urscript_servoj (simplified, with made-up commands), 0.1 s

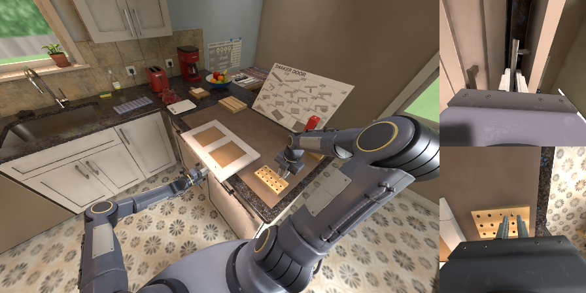R joints 53 15 18 107 -28 50 53, 340 -457 989, 0 0 -100, -95 -31 0, 17. L joints 22 97 43 75 61 32 -72, 563 -148 894, 29 -96 1, 0 1 100, 11. Torso joints 580. Base. Head -19 45. Camera 51 -29 1597, 67 -23 -71, -33 -94 0
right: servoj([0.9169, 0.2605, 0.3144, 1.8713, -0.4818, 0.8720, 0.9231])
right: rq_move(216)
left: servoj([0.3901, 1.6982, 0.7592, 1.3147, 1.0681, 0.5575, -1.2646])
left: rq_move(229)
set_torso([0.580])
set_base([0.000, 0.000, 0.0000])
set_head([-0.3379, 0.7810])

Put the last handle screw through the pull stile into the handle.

right: servoj([0.9132, 0.2672, 0.3092, 1.8792, -0.4928, 0.8583, 0.9337])
left: servoj([0.3909, 1.7000, 0.7618, 1.3146, 1.0687, 0.5601, -1.2672])
left: rq_move(255)
set_base([0.000, 0.000, -0.0001])
set_head([-0.3349, 0.7810])
